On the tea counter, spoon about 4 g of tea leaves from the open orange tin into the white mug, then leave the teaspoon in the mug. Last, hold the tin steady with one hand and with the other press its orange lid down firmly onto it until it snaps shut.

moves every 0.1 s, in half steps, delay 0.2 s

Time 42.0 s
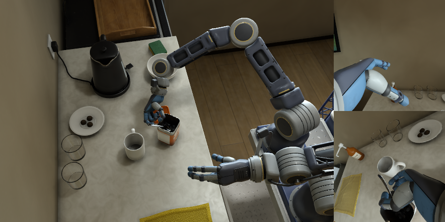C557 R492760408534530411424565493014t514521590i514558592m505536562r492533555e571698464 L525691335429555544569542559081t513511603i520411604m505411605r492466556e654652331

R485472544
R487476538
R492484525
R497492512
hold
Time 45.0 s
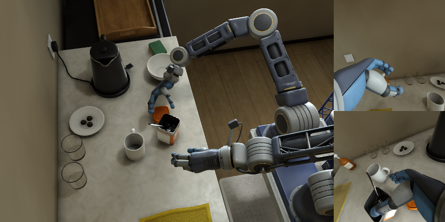C557 R498759424508542410411545513081t512490603i518588605m503589605r490590602e589695472 L511706351446569548582530549041t513488605i520436605m505433605r492466556e634649333

R546518520508522529500 L481588555510510480500t500500499i500501500m500501500
R545518516510520530500 L487580560516510481500t501489498i500506499m500506498r500500499
R542522512510520530500 L495560567521508478500t500497500i500502500m500502500r500499500
R538526506508520529500 L499536568527506476500t501489498i500506499m500506498r500500498
R529530496505518526500 L503516568530506478500t499503501i500498500m500498501r500500501
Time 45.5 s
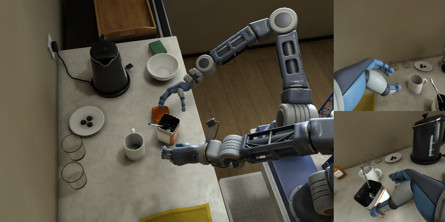C557 R508764429478547415407517533081t512490603i518588605m503589605r490590602e612703481 L505728367466573560590508542027t513480604i520441605m505440605r492466555e612650334

R515532482505514519500 L504504562531502480500
R500532472503508510500 L503500557533498483500t499506501r500500501
R492526471 L504502551534496483500
R494514483 L500504543536494486500
L496510533535490488500
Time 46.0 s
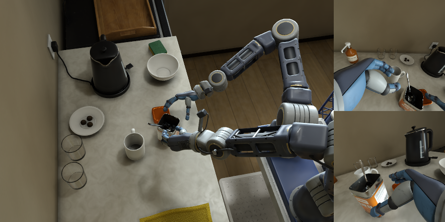C557 R511772426460546421411500545081t512490603i518588605m503589605r490590602e621722487 L506731384480559578590480538029t513481604i520440605m505440605r492466556e601653329

L490522524535488488500
L486536514534488490500
L482548502534486490500
L479558494534484490500
L474570483533484492500
